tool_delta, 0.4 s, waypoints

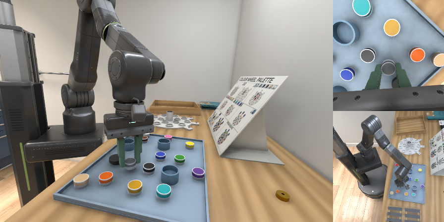R -84 213 354, 0 100 0, -87 0 -50, 29. Camera 249, 1 22 97, 100 -5 0

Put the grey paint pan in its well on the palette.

R499499480500500500471
